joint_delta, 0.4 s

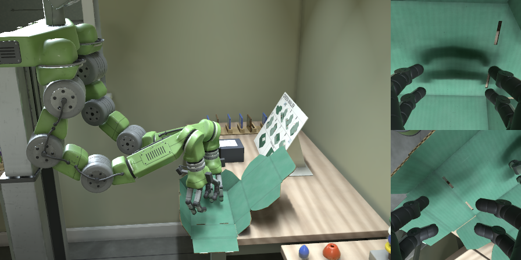R joints -9 -26 66 71 46 -125 3, 487 -127 867, 19 6 -98, 62 77 17, 60, tips 18 -44 145, 18 32 133, -18 32 133, -18 -32 133. L joints -18 9 29 70 44 -127 -29, 541 53 817, 10 -1 -100, 4 100 0, 88, tips 18 52 147, 18 -52 147, -18 -52 147, -18 52 147. Torso joints 703. Base. Camera 373 -1387 1599, 6 94 -34, 100 -7 -2

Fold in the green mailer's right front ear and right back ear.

R521380507614468560691475t500519491i500488494m500489495r500511495 L497505480475462563467500t500500500i500500500m500500500r500500500 B500500500
